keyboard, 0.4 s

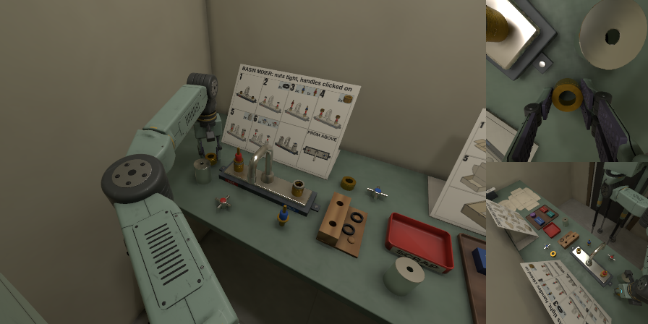R -111 487 621, 0 100 0, -97 0 -24, 39. Base. Head 31 40. Camera 523, 0 64 77, 100 0 0

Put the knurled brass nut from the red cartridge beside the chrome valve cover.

> f7 e1 z15
